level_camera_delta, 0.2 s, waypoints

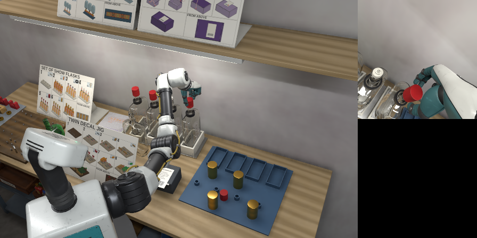R -31 1017 1330, 1 100 -1, 46 0 89, 43, tips 15 18 124, 24 76 125, 7 76 125, -10 41 64, -22 40 58. Base. Camera 1328, -5 65 76, 100 8 0

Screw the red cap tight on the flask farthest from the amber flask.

R500499501500418501501t500500500i500501500m500500500r500500501l500500500 B500500500
